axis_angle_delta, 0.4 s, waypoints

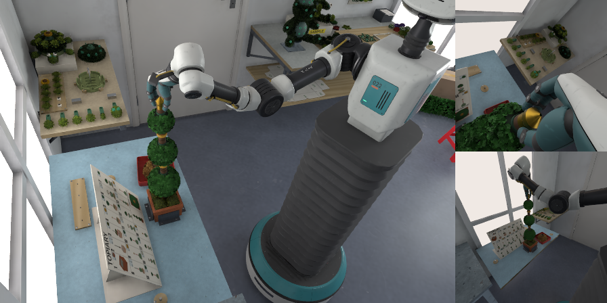R 590 -440 566, 0 0 -100, 11 -99 0, 23, tips 15 27 124, 24 65 126, 5 65 125, -10 43 56, -22 42 51. Base. Camera 1036 241 1197, -53 -46 -71, -73 68 11

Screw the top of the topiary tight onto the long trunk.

position: 0.0 -0.1 0.0; rotation: 0.00 -0.01 1.00 51.4; gripper: 2.9; thumb: 0.0 -0.2 0.0; index: 0.0 0.4 0.0; middle: 0.0 0.3 0.0; ring: 0.0 0.0 0.3; little: 0.0 -0.2 0.4
base: 0.0 0.0 0.0
